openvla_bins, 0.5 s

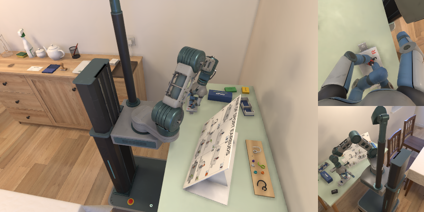R 211 -11 1244, -24 77 58, -24 -63 74, 12, tips 0 -15 156, 93 0 158, 0 16 159, 24 0 99. Base. Camera 864, -5 -75 -66

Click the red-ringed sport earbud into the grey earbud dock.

129 129 128 128 128 128 0 128 125 130 128 128 128 128 127 126 128 128 128 128 128 128
